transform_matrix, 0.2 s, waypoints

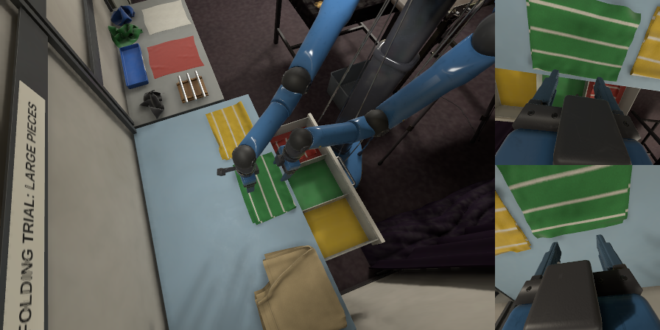R 706 -133 941, 0 0 -100, 49 87 0, 70. L 580 -61 942, 18 -11 -98, -49 -87 0, 70. Base. Camera 923 110 1826, -28 -30 -91, -67 74 -4
right matrix: -0.873 0.489 -0.004 0.706 0.489 0.873 0.001 -0.133 0.003 -0.001 -1.000 0.941; gripper: 0.070
left matrix: 0.852 -0.490 0.183 0.580 -0.479 -0.872 -0.106 -0.061 0.212 0.003 -0.977 0.942; gripper: 0.070
base: 0.000 0.000 0.000

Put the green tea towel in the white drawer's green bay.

right matrix: -0.871 0.491 -0.002 0.706 0.491 0.871 0.002 -0.133 0.002 0.000 -1.000 0.933
left matrix: 0.852 -0.491 0.183 0.580 -0.479 -0.871 -0.106 -0.061 0.211 0.003 -0.977 0.934
